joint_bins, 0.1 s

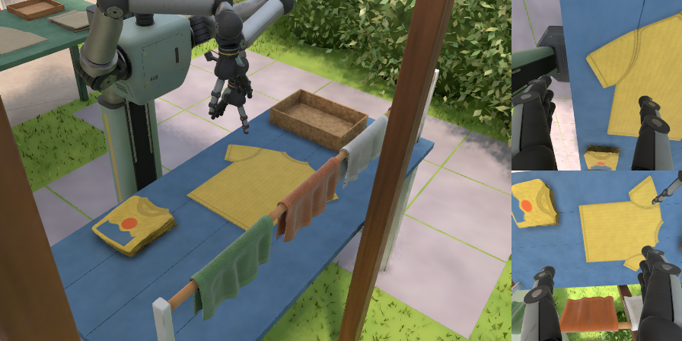R joints 149 10 -130 85 -74 59 62, 527 -103 1181, 0 0 -100, 0 100 0, 126, tips 0 -75 145, 23 74 147, 0 74 147, -23 74 147. L joints 117 38 -110 138 -67 15 8, 346 124 923, -6 -9 -99, 100 -4 -6, 126, tips 0 76 145, 23 -74 147, 0 -74 147, -23 -74 147. Torso joints 666. Base. Camera 1369 -1086 1908, -47 64 -61, 79 61 3

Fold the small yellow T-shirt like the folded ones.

128 128 128 128 128 128 128 255 128 128 128 128 128 128 128 128 128 128 128 128 131 125 125 129 127 127 131 255 128 128 128 128 128 128 128 128 128 128 128 128 128 128 128 128
